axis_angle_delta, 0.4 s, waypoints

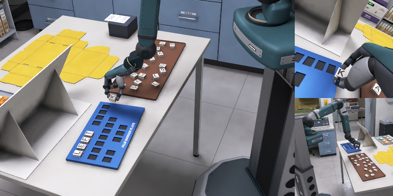R 581 -143 51, 20 23 -95, 76 -65 0, 12, tips 15 29 124, 15 66 125, 7 45 63. Base. Camera 689 1049 937, -16 -78 -61, -97 23 -5

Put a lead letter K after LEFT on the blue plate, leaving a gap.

position: 7.4 8.2 -0.7; rotation: -0.06 0.00 1.00 10.0; gripper: 0.0; thumb: 0.1 1.4 -0.4; index: 0.2 -1.3 -0.4; middle: 0.0 0.0 0.0
base: 0.0 0.0 0.0
